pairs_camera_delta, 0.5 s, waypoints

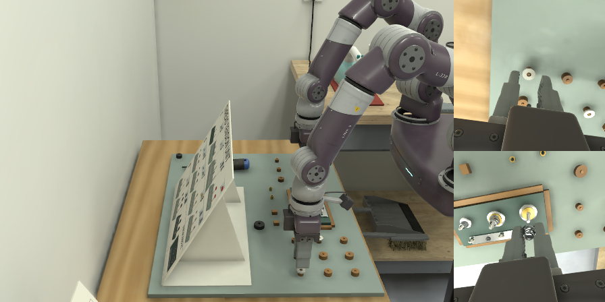R 210 44 1442, -1 90 44, -2 -44 90, 16. L 162 230 1166, -1 90 44, -1 -44 90, 27. Base. Camera 781, 0 -90 -44

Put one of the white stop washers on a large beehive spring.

R: position x=-1 y=+21 z=+9 rotation rx=+0.1 ry=-0.1 rz=-0.1 grip=-3 | L: position x=+0 y=+0 z=+0 rotation rx=+0.3 ry=-0.2 rz=+0.0 | base forward=+0 left=+0 turn_left=+0.0
